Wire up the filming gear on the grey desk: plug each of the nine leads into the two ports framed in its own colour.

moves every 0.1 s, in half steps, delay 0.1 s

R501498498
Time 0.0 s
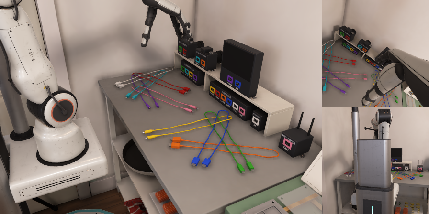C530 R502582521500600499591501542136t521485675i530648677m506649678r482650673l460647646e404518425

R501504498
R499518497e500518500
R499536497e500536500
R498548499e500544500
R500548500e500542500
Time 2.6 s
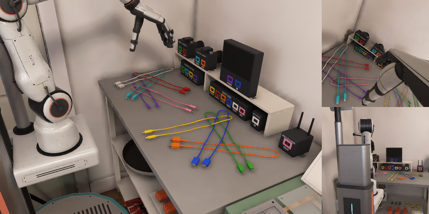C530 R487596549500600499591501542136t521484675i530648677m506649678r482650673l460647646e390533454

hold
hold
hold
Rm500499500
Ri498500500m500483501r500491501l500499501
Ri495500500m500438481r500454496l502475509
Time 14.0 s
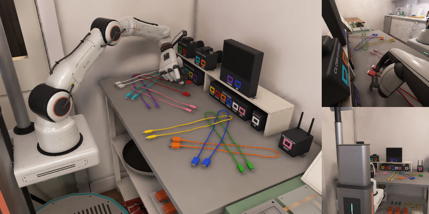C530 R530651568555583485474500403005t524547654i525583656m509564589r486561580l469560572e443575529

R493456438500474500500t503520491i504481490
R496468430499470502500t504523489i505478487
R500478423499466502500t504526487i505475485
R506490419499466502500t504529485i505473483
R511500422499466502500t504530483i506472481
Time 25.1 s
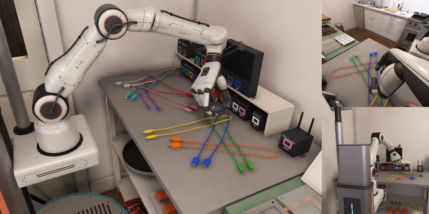C530 R555639473536590474426510433016t524540655i524593657m509562606r486557594l470555585e457555486

R511510398503536499500
R512514396502536501500
R513520398501534503500
R516530402494532504500
R516540415484528506500
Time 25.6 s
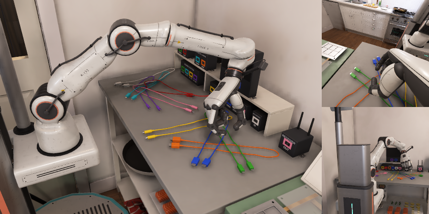C530 R559644444524591465408510462016t524540655i524593657m509562606r486557594l470555585e469565475

R517548438479518508500
R513550462482508505500
R507538479488502503500
hold
R499500502
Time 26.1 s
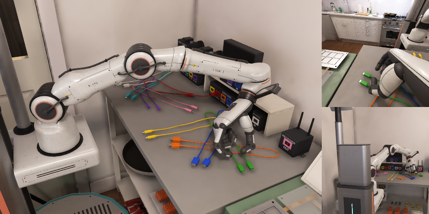C530 R562655431514586451404500473016t524540655i524593657m509562606r486557594l470555585e481584470

hold
R497498501498500499500
hold
hold
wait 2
R497498501
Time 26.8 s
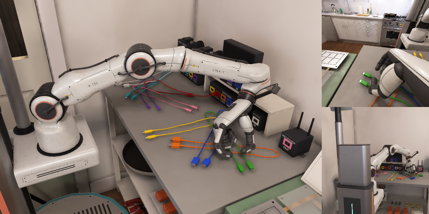C530 R562655431514586450404500472016t524540655i524593657m509562606r486557594l470555585e481584471

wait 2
R497498501
hold
R498500499t500502500i500498500
R502508496t501504499i501496499m500500499r500500499l500500499
R501518492500502500500t500502500i500498500m499500500r499500500l501500500
R502522490t501504498i501495498m500500499r500500499l500500499
R501522492500502500500t500500501i499501500m500500501r500500501l500500501
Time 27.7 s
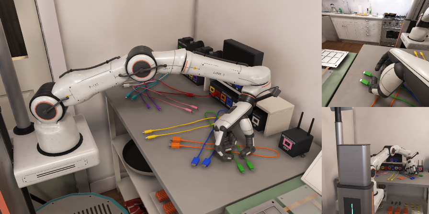C530 R562658430513586450404500473012t524543654i525590656m509562605r486557594l470555584e482586470

R500518496
R500516496t500498501m500500501
R501508487501500498500t500499500
R502504477l500500499
R501504478
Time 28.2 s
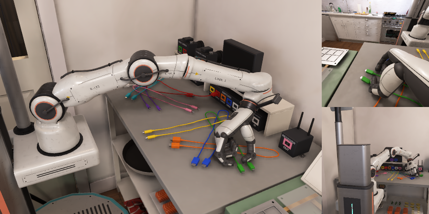C530 R563662427513586450403500474012t524543654i525591656m509562606r486557594l470555585e484589469

R501506487
R500504496
hold
Ri500500501l501500500
Rt500499501
Rt500502501i500498501
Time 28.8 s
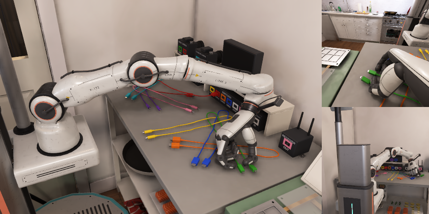C530 R564663425514586450403501474012t524543654i525591656m509562606r486557594l469555584e484590468

R498502499t500504501i500496501
R499500497t500504500i500495500
R498502499t500504500i501495500
R498504499i501495500
Rt500502500i501495500
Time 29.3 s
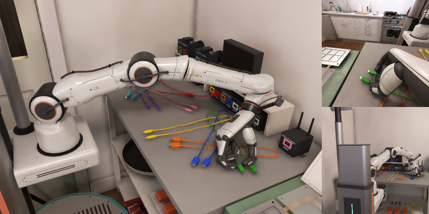C530 R564663425514586450403501474005t525547654i525586656m509561606r486557594l470555584e484590468

Rt500503500i500495500
Ri500495500
Rt500501499i500498499r500500499
Rt500506497i501493497m500500496r500500496l500500497
Rt501511495i502489494m500499495l501500496
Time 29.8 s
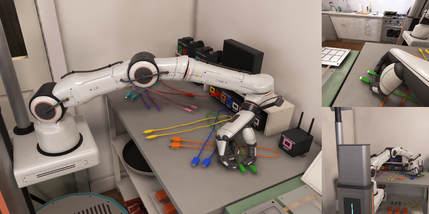C530 R564663425514586450403501474001t525549655i526581657m509561606r486557594l470555584e484590468

Rt501512495i502488494r500500496
R497498501m500500495r500500496l501501496
R497490501m500500495r500500496
R497480501t501510497i502491496r500500496l501501497
R497474501t500506498i501494497m500500496r499501496l500501497
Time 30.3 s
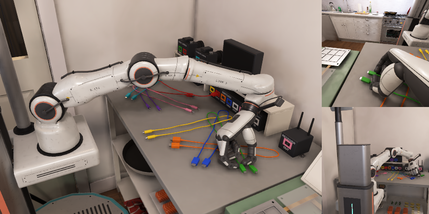C530 R564662425514586450403500474000t525550654i526580656m509561598r486557588l470556579e484590468

R497468501t501505499i501495498m500500496r499501496l500501497
R497462501m500500496r500501496l500501497
R497468501t501505498m500501496r500501496l500501497
R498484499
Ri501494497m500502498r499502498l500501498
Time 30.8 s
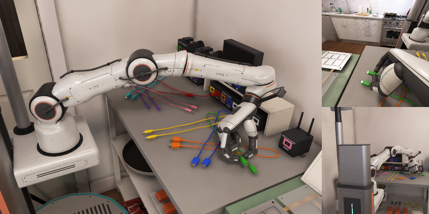C530 R564654425514586451403501474000t524550654i526580657m509561592r486558582l470558574e483588468

Rm500502498l500501499
R496498500r499502499
Ri501495497r500502499
hold
R493490510502496501500t501509497i502491496m500500501r500501501l501500501
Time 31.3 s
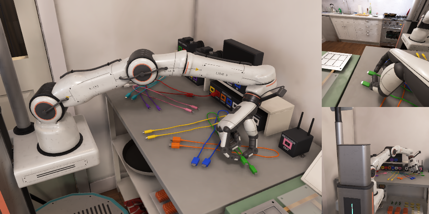C530 R564654425514586450403500474001t524550654i526580657m509564589r486560580l469559572e483588468

R488470527504488500500t502513494i503487493
R478456549509478500500t502516493i503485492
R467458568513470501500t502518491i503482489r500500499
R462470584510468502500t503521489i503479487l500500499
R463478595505470504500t504524488i504477485m500500499
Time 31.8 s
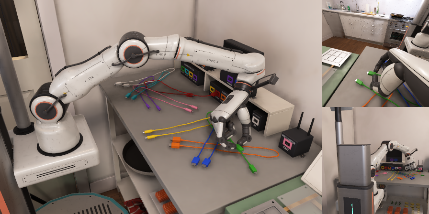C530 R560647435520589458409502459000t524551654i527580657m509564590r486561581l469559573e474571472

R466484603500472504500t505527486i505474483
R466486603498472504500t505529483i506472480
R465488601500472504500
R465490603501472503500
R465492603501472503500
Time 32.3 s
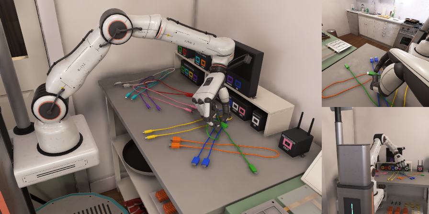C530 R552643463529590466424500435000t523551654i526580657m509564589r486561580l469559572e460557483

R463494602499472502500
R464494600501472503500
R464496600502472501500
R464498598502474501500
R464498600502472501500
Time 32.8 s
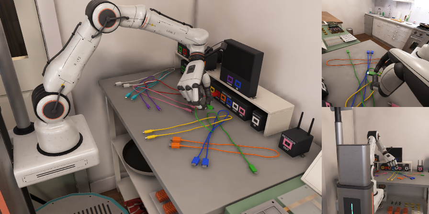C530 R543642491536590474444498417000t523551654i526580657m509564589r486561580l469559572e449551492

R466500599503472499500
R465500596503472499500
R464502598503470499500
R465504596503470499500t506526486i506474482r499501499
R465504596503472499500t506529484i506471480
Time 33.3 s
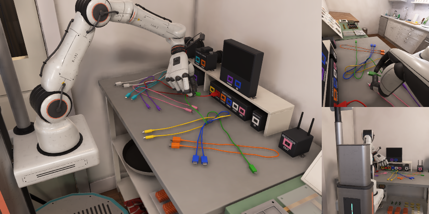C530 R534642520542590485468499405000t523551654i526580657m509564589r486561580l469559572e440548500

R464504598503472497500t506529483
R465506596503470497500t505526485i506474482
R466508599505470498500t506529483i506472479
R467508597505470498500
R470508596503470497500
